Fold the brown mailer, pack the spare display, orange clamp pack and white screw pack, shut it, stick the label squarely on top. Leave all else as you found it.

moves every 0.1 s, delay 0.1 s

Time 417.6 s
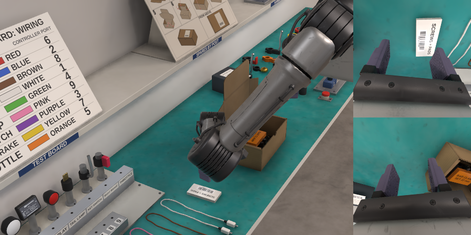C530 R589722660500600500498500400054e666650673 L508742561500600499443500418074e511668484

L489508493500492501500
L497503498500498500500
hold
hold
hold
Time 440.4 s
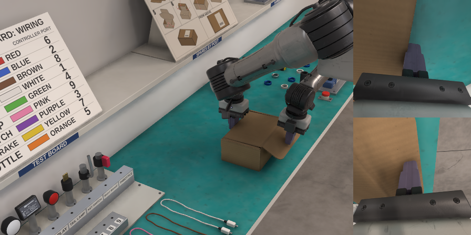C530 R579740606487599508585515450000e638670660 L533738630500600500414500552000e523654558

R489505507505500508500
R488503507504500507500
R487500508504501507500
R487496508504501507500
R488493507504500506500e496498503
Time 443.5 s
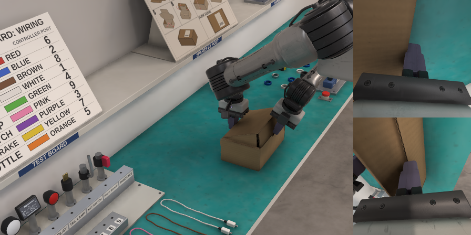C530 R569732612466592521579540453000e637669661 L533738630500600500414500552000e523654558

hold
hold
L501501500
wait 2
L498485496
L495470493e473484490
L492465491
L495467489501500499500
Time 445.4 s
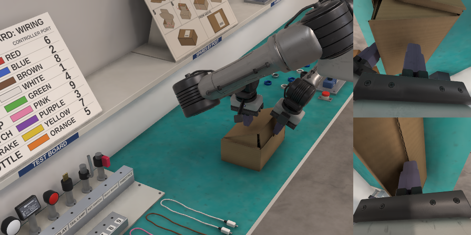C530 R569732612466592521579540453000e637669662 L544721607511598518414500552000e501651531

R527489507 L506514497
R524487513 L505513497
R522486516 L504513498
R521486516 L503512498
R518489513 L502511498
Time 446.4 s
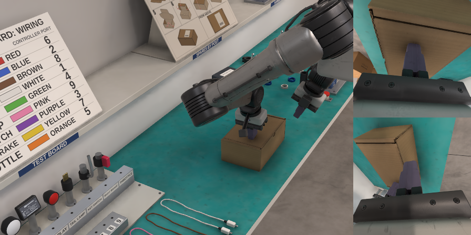C530 R588722621466592521579540453000e654657671 L548733606511598518414500552000e506658531

hold
R494501525503501504533 L500493499
R488501549506503508500 L500485500
R486500560507503510500 L499481503
R485499559507503510500e509477513 L500481501
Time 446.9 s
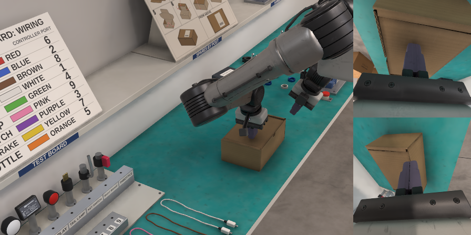C530 R585722631461589526575546453004e657653674 L548730605511598518414500552000e505657530

R486500557507503510500e506480511 L500482499
R485500557508503510500 L500482500e493490501
R486499557508503510500 L500482500e493489502
R486499557507503510500 L500483500
R486500558507503510500 L500490500
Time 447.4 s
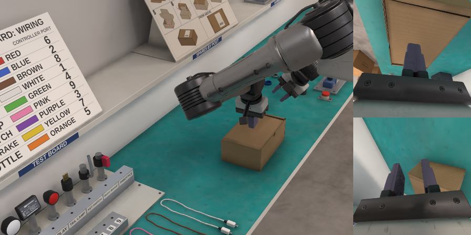C530 R577722663448575540562566458033e661643679 L548720605511598518414500552000e501652531

R486500557508503510500
R487499557508503510500
R487499556507503511500
R486499557507503511500
R486501556507503510500
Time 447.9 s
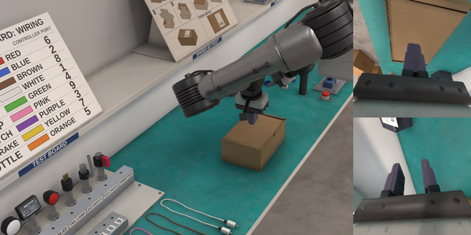C530 R569722698436556553544583466033e660643679 L548717605511598518414500552000e500651531

R485507553507503509500e482516495
R483513547506502507500
R484519531503501504500
R488522515501501502500
R494515505
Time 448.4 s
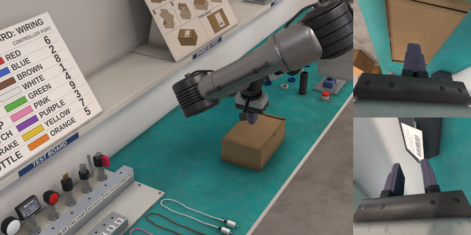C530 R561727721432543560533590472033e650652676 L548717605511598518414500552000e500651531

hold
R500500500
hold
hold
hold
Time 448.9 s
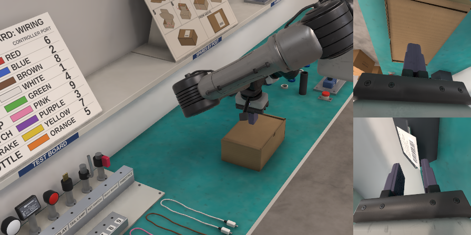C530 R560731722432542560532591473033e647655674 L548717605511598518414500552000e500651531

R499500500
hold
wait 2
R493506507
R487512514
R484512514
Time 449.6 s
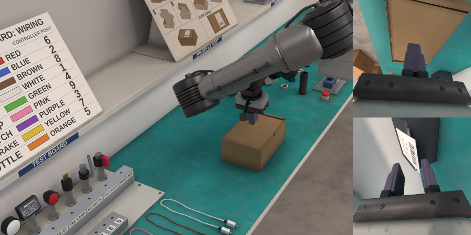C530 R557733725432542560532591473033e642658672 L548717605511598518414500552000e500651531

R487510512
R491506509
R494503505
R497499503
R498495502
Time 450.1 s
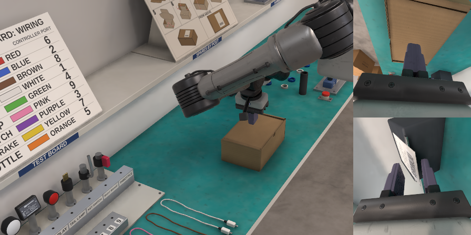C530 R552736729432542560532591473033e635661670 L548717605511598518414500552000e500651531

R499495502
hold
R500500499
R500500499500500500467
hold
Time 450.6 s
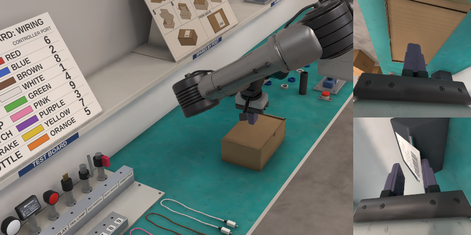C530 R552735730432542560532591473033e635660670 L548717605511598518414500552000e500651531

hold
hold
hold
hold
hold
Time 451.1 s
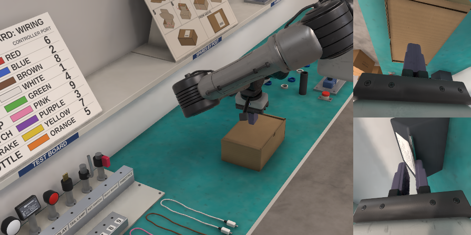C530 R552735730432542560532591473010e635660670 L548717605511598518414500552000e500651531

hold
hold
hold
R503476498e518483514 L496499509498500501500
R506454493e533466525 L493499517495500503500
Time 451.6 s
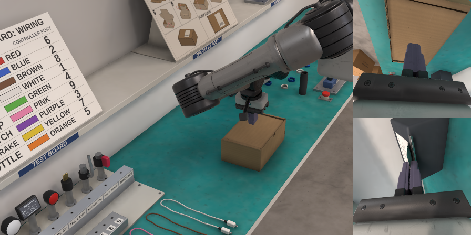C530 R552731729432542560531591472000e638658673 L547717606510598516414500552000e501650532

R511451485e536462524 L493498523494500504500
R511461473500499500500 L493498521494500504500
R507478457500498501500 L491498518494500504500
R504493448501497501500 L492498518494500503500
R503501444501497502500 L492499519494500503500
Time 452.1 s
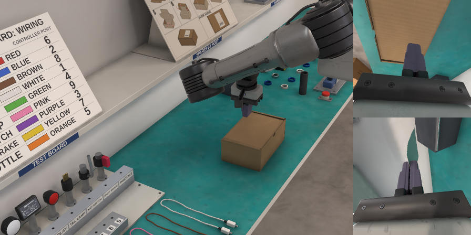C530 R556714712431541559532591474000e653645679 L543716618503600505414500552000e506647546

R503502444501497502500 L492499518495500504500
R503502444501497502500e504509494 L495499512
R502502445502497502500 L498499504499500501500
R502502444502497502500
R502502444501497501500
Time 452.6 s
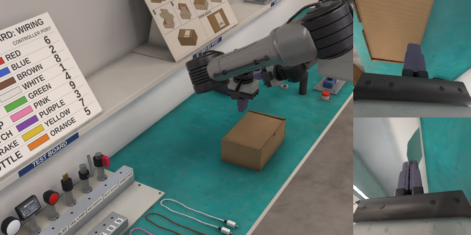C530 R558715684427537557530593478000e656649676 L540716623500600500414500552000e509645552

R503502445501497501500
R502502445501497502500
R502502444501497502500e495520484
R503502444501497502500e494520483
R503502445e494522480
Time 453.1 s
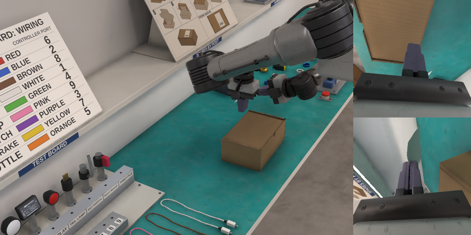C530 R559716653423535553529594481000e655660669 L541716623500600500414500552000e509645552

R503503446501498501500
R502503445501497502500
R502502447501497502500
R502501456501498501500
R502501469501498501500
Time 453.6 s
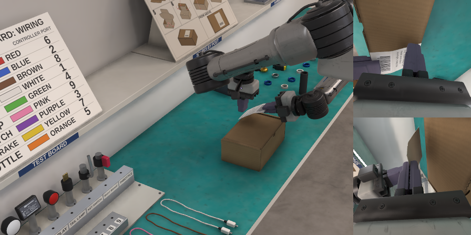C530 R560717624420531550527595484000e652672656 L541716623500600500414500552000e509645552

R501501485e496506494
R500500496
hold
hold
hold
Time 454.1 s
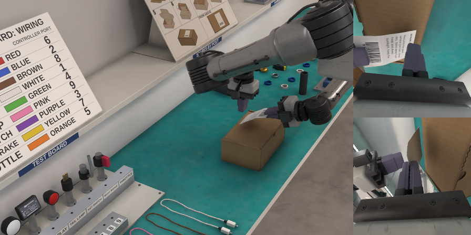C530 R561717618419530550526595485000e651676651 L541716623500600500414500552000e509645552

hold
hold
R501501501
hold
hold
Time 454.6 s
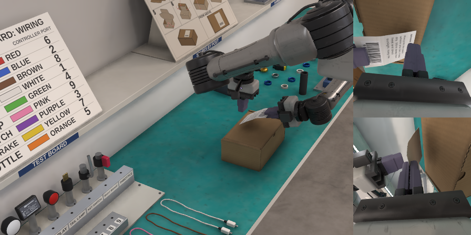C530 R561717618419531550526595485000e651676652 L541716623500600500414500552000e509645552

hold
R498506500
R496513500501500501500 L501502501
R497515499501500502500 L503510505
R501514499501500503500 L505519509
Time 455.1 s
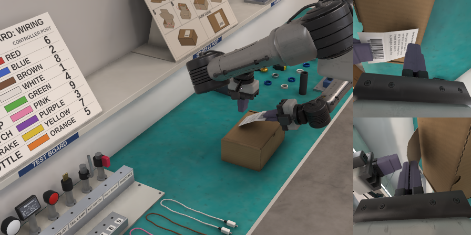C530 R560722618418529550525596486000e650677650 L541718624500600500414500552000e510646553

R504514499502500503500 L506524512
R504515498502500503500 L506524511
R504514497502500504500 L503524506
R504513497502500504500 L501522502
R503508498 L501516500
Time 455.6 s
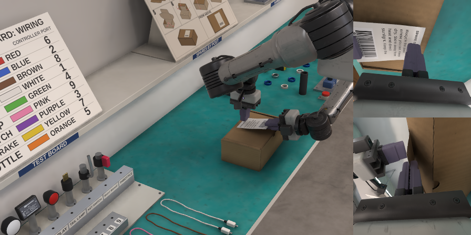C530 R562728617417522551519598489000e650679646 L543729628500600500414500552000e518651557

L500508500
L499504501
L500504500
hold
hold
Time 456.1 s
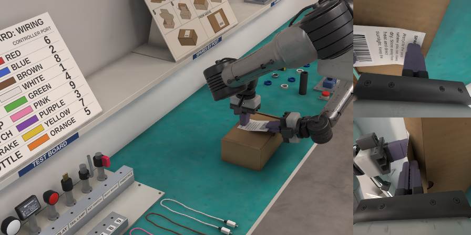C530 R562730617416521551518598489000e650680645 L543733628500600500414500552000e521654557

hold
R500498500501500500510
R500497500
R500498500500500500500
hold
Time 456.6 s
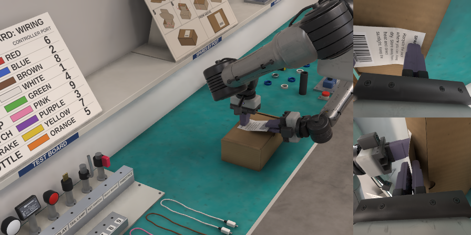C530 R562729617416520551518598490010e650680645 L543733628500600500414500552000e521654557

hold
R502500499
R510500494
R519500488e508500498
R523500486e509500497
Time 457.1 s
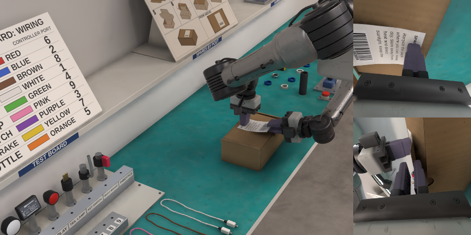C530 R565729615416521551518598490011e651680645 L543733628500600500414500552000e521654557

R520503488
R512518493
R503530498 L502502499
R495524502 L510502494e499500499
R492510505 L520502487e498502496
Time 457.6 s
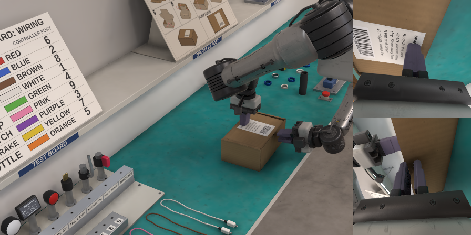C530 R570738612416520551517598490011e652682640 L544733627499600500414499552000e521654557

R495503504 L526502484e499505494
R499501501 L526502484e500506494
L525502485e501506495
L525502485
L522502487
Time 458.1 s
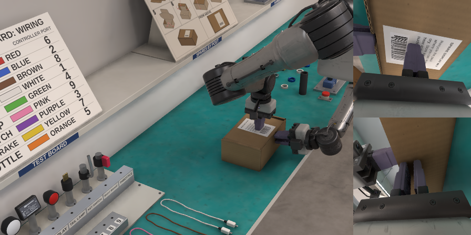C530 R569739613416520551518598490011e651682640 L558734619499600500414499552000e521656554

L518501489
L511501493
hold
hold
L499501501
L498502502
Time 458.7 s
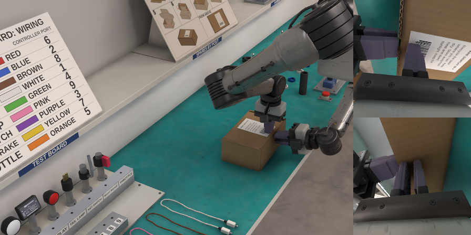C530 R569739613416521551518598490010e651682640 L563734616500600500414500552000e521658553

L497503502
L496504502
hold
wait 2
L497498502
L495493503
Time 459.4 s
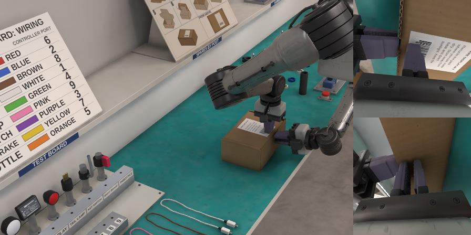C530 R569739613416521551518598490011e651682640 L563734616500600500414501552000e521658553

L485493509
L475496515
L479501513
L490504506
L498506501
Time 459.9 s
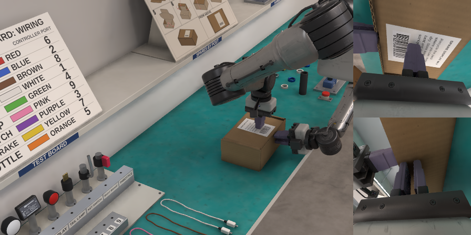C530 R569738613416520551518598490011e651682640 L555733621500600500414500552000e520656554

L500505501
hold
hold
hold
R517492495499500499500 L499479495e485489497
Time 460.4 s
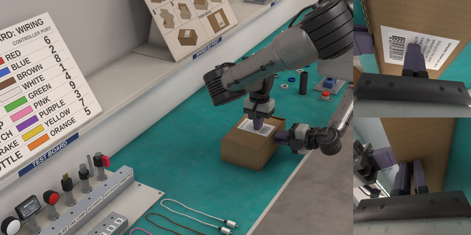C530 R569739613416520551518598490011e651682640 L554734621500600500414500552000e521656554

R532484493499500497500 L496458487e471480490
R535479506497500494500 L491458471e464480477
R529477522495500493540 L487470456500500500540
R526477530495500492540 L484476449500500500540
R525478529495500491540e521467534 L485478449499500500540
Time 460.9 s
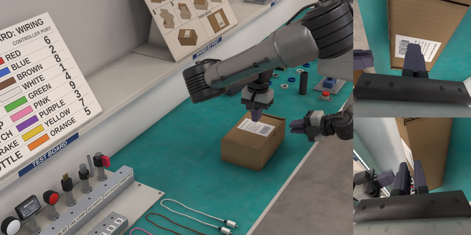C530 R584729617419531549527595484011e663675648 L550717607500600501414499552000e506649545

R520482523496500493540e515471528 L488482458499500500540
R514487518497500495536 L490487470499500500540
R507494509 L495493484499500499540
R502498503 L499498494500500499538
R500500500500501500500 L500500499500500500500
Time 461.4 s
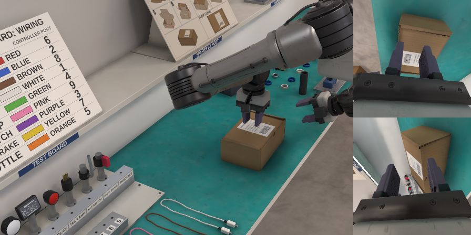C530 R592722626422542547536591479060e671661661 L545710590500600500415500552040e495644528

hold
hold
hold
hold
hold
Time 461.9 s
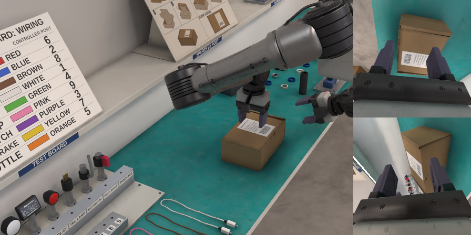C530 R592722626423542548536591479061e671661661 L545710590500600500415500552060e495644529

hold
hold
hold
hold
hold
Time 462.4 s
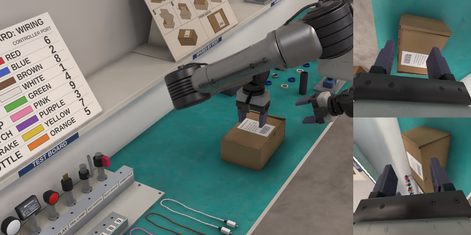C530 R592722626423542548536591479061e671661661 L545710590500600500415500552060e495644529

done
